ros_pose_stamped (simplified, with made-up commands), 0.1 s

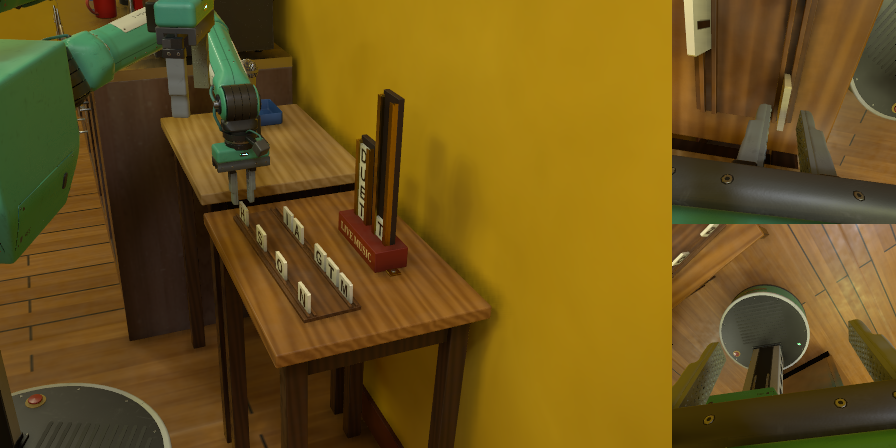R 456 -208 447, 0 0 -100, 0 -100 0, 110. L 428 274 68, 0 0 -100, -90 -44 0, 24. Base. Camera 671 -1078 725, -3 88 -47, 100 4 2
right_pose: {position: {x: 0.4559, y: -0.2082, z: 0.4473}, orientation: {x: -1.000, y: 0.000, z: 0.001, w: 0.000}}
right_gripper: {position: 0.1100}
left_pose: {position: {x: 0.4284, y: 0.2740, z: 0.0676}, orientation: {x: -0.849, y: 0.529, z: 0.001, w: 0.000}}
left_gripper: {position: 0.0238}
base: {forward: 0.0000, left: 0.0000, turn_left: 0.000}

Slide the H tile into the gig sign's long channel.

right_pose: {position: {x: 0.4559, y: -0.2081, z: 0.4473}, orientation: {x: -1.000, y: 0.000, z: 0.001, w: 0.000}}
left_pose: {position: {x: 0.4285, y: 0.2748, z: 0.0547}, orientation: {x: -0.852, y: 0.523, z: 0.001, w: 0.000}}
